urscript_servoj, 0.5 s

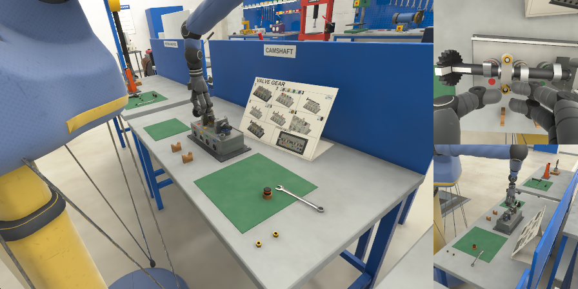R joints 96 25 -121 115 -62 -7 -65, 628 -77 151, 1 0 -100, -49 -87 0, 11, tips 0 -17 158, 15 16 160, -15 16 160. Torso joints 878. Camera -250 -681 539, 75 46 -47, 48 -87 -10
servoj([1.6756, 0.4433, -2.1101, 1.9993, -1.0845, -0.1214, -1.1261])
rq_move(237)
set_thumb([0.000, -0.017, 0.158])
set_index([0.015, 0.016, 0.160])
set_middle([-0.015, 0.016, 0.160])
set_torso([0.878])

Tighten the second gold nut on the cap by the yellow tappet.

servoj([1.7526, 0.4166, -2.2183, 2.0136, -0.9816, -0.0889, -2.0870])
rq_move(248)
set_thumb([0.000, -0.012, 0.158])
set_index([0.015, 0.011, 0.159])
set_middle([-0.015, 0.012, 0.160])
set_torso([0.875])
